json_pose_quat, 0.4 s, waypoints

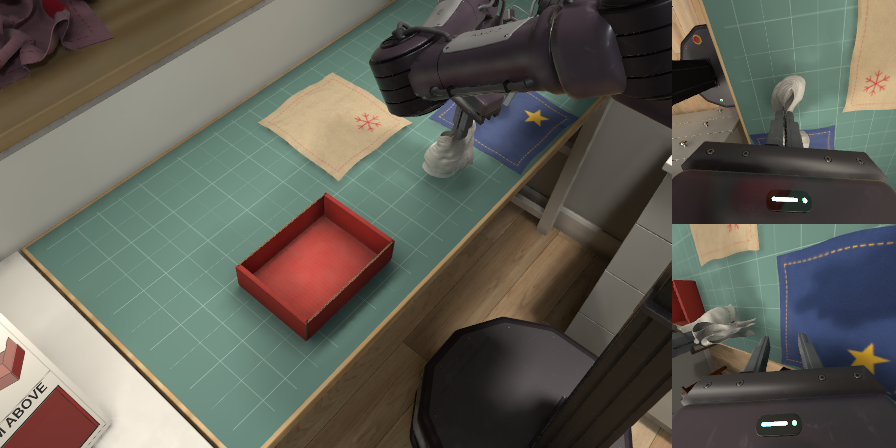R 379 -224 92, 6 53 -85, 4 -85 -53, 40. L 373 -49 129, 4 0 -100, 98 -22 4, 3. Base. Camera -25 783 979, 39 -47 -79, -74 -67 3
{"right": {"position": [0.379, -0.224, 0.092], "rotation": [0.275, -0.961, -0.009, -0.032], "gripper": 0.040}, "left": {"position": [0.373, -0.049, 0.129], "rotation": [0.013, 0.781, 0.625, 0.012], "gripper": 0.003}, "base": [0.000, 0.000, 0.000]}

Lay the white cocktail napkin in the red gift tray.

{"right": {"rotation": [0.274, -0.961, -0.009, -0.032]}, "left": {"position": [0.384, 0.026, 0.173], "rotation": [0.019, 0.899, 0.438, 0.001], "gripper": 0.000}}
